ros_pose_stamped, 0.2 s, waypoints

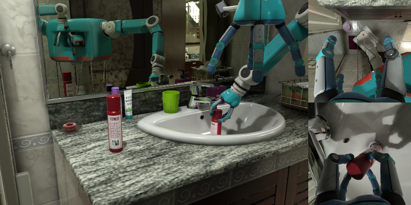R 371 -676 974, 57 -6 -82, -51 76 -41, 43, tips 0 -27 122, 30 0 123, 0 30 123, -27 0 122. L 285 -54 1250, 0 0 -100, 0 -100 0, 126, tips 0 73 123, 73 0 123, 0 -73 123, -73 0 123. Camera 325 455 1315, 26 -93 -25, -96 -27 -1
right_pose: {position: {x: 0.3709, y: -0.6763, z: 0.9741}, orientation: {x: -0.324, y: 0.897, z: -0.131, w: 0.271}}
right_gripper: {position: 0.0433}
right_thumb: {thumb_x: 0.0000, thumb_y: -0.0266, thumb_z: 0.1218}
right_index: {index_x: 0.0300, index_y: 0.0000, index_z: 0.1226}
right_middle: {middle_x: 0.0000, middle_y: 0.0301, middle_z: 0.1228}
right_ring: {ring_x: -0.0267, ring_y: 0.0000, ring_z: 0.1219}
left_pose: {position: {x: 0.2853, y: -0.0538, z: 1.2498}, orientation: {x: -1.000, y: 0.000, z: 0.001, w: 0.000}}
left_gripper: {position: 0.1261}
left_thumb: {thumb_x: 0.0000, thumb_y: 0.0727, thumb_z: 0.1231}
left_index: {index_x: 0.0728, index_y: 0.0000, index_z: 0.1231}
left_middle: {middle_x: 0.0000, middle_y: -0.0728, middle_z: 0.1231}
left_ring: {ring_x: -0.0728, ring_y: 0.0000, ring_z: 0.1231}

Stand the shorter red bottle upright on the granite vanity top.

right_pose: {position: {x: 0.3633, y: -0.6747, z: 0.9797}, orientation: {x: -0.324, y: 0.897, z: -0.131, w: 0.271}}
right_gripper: {position: 0.0274}
right_thumb: {thumb_x: 0.0000, thumb_y: -0.0140, thumb_z: 0.1166}
right_index: {index_x: 0.0067, index_y: 0.0000, index_z: 0.1129}
right_middle: {middle_x: 0.0000, middle_y: 0.0068, middle_z: 0.1133}
right_ring: {ring_x: -0.0080, ring_y: 0.0000, ring_z: 0.1137}
left_pose: {position: {x: 0.2851, y: -0.0535, z: 1.2499}, orientation: {x: -1.000, y: 0.000, z: 0.000, w: 0.000}}
